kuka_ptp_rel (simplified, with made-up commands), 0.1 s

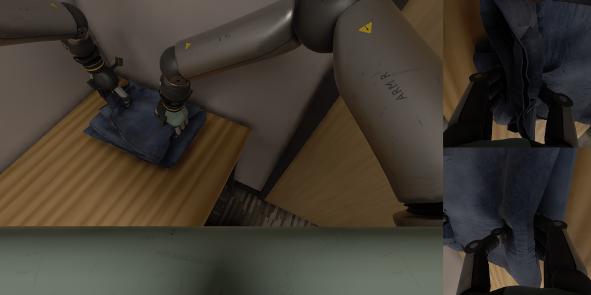R joints 103 -10 -122 81 -41 7 -57, 527 182 863, 15 29 -95, -44 -84 -32, 19, tips 0 -18 142, 23 16 147, 0 18 147, -23 17 147. L joints 106 32 -144 62 -52 38 -172, 637 379 865, -5 -10 -99, -46 -88 11, 23, tips 0 25 144, 23 -13 147, 0 -16 148, -23 -14 148. Torso joints 719. Base. Head 0 60. Camera 120 2 1428, 49 0 -87, 0 -100 0

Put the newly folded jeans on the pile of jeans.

R: PTP_REL {A1 0.23, A2 0.08, A3 0.03, A4 0.36, A5 -0.20, A6 -0.06, A7 0.06}
R: GRIP(89.6)
R: SET_thumb({thumb_x 0.0, thumb_y -6.1, thumb_z -0.8})
R: SET_index({index_x 0.0, index_y 2.2, index_z -0.4})
R: SET_middle({middle_x 0.0, middle_y 6.0, middle_z -0.9})
R: SET_ring({ring_x 0.0, ring_y 4.2, ring_z -0.6})
L: PTP_REL {A1 0.28, A2 0.13, A3 0.01, A4 0.47, A5 -0.04, A6 -0.61, A7 0.15}
L: GRIP(84.7)
L: SET_thumb({thumb_x 0.0, thumb_y 5.4, thumb_z -0.6})
L: SET_index({index_x 0.0, index_y -4.6, index_z -0.6})
L: SET_middle({middle_x 0.0, middle_y -3.7, middle_z -0.5})
L: SET_ring({ring_x 0.0, ring_y -4.1, ring_z -0.6})
